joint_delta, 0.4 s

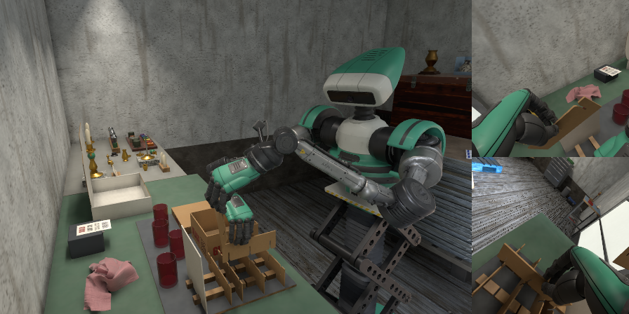R joints 76 11 -57 62 87 -78 -52, 568 43 146, 2 2 -100, -4 100 2, 0, tips 16 37 124, 21 52 126, 4 52 124, -13 48 122, -28 49 109. L joints 81 30 -44 76 63 -72 29, 672 112 321, 8 -37 -92, -98 16 -15, 0, tips 15 -38 125, 21 -53 126, 4 -54 125, -12 -48 121, -28 -49 110. Torso joints 250. Base. Camera 975 748 651, -46 -84 -29, -87 49 -2

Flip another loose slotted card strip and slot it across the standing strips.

R468516495531481533480500t501506498i500496499m500500500r500499499l500500500 L501500500499500500499500t500494498i500504498m500501499r500501500l500499500 B500500500
